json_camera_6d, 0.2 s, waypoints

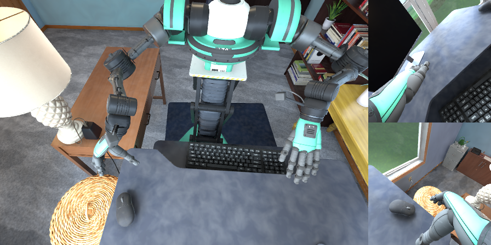R -211 143 573, 25 77 58, -96 27 6, 96, tips 15 -12 123, 21 106 124, 4 106 126, -13 107 122, -28 104 102. L 353 101 613, 1 56 83, 23 -81 55, 28, tips 55 -104 74, 26 -141 100, 5 -153 102, -17 -145 97, -40 -123 85. Camera 966, -1 -58 -81
{"right": {"position": [-0.211, 0.143, 0.573], "rotation": [0.115, 0.574, -0.811, -0.960, 0.273, 0.058], "gripper": 0.096, "thumb": [0.015, -0.012, 0.123], "index": [0.021, 0.106, 0.124], "middle": [0.004, 0.106, 0.126], "ring": [-0.013, 0.107, 0.122], "little": [-0.028, 0.104, 0.102]}, "left": {"position": [0.353, 0.101, 0.613], "rotation": [-0.974, -0.181, 0.137, 0.227, -0.805, 0.548], "gripper": 0.028, "thumb": [0.055, -0.104, 0.074], "index": [0.026, -0.141, 0.100], "middle": [0.005, -0.153, 0.102], "ring": [-0.017, -0.145, 0.097], "little": [-0.040, -0.123, 0.085]}}

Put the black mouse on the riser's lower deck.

{"right": {"position": [-0.209, 0.194, 0.555], "rotation": [0.198, 0.543, -0.816, -0.969, 0.234, -0.079], "gripper": 0.096, "thumb": [0.015, -0.011, 0.123], "index": [0.021, 0.106, 0.124], "middle": [0.004, 0.105, 0.125], "ring": [-0.013, 0.107, 0.122], "little": [-0.028, 0.104, 0.102]}, "left": {"position": [0.353, 0.101, 0.613], "rotation": [-0.974, -0.181, 0.136, 0.227, -0.805, 0.548], "gripper": 0.028, "thumb": [0.055, -0.104, 0.074], "index": [0.027, -0.143, 0.097], "middle": [0.005, -0.153, 0.101], "ring": [-0.017, -0.145, 0.098], "little": [-0.040, -0.123, 0.085]}}
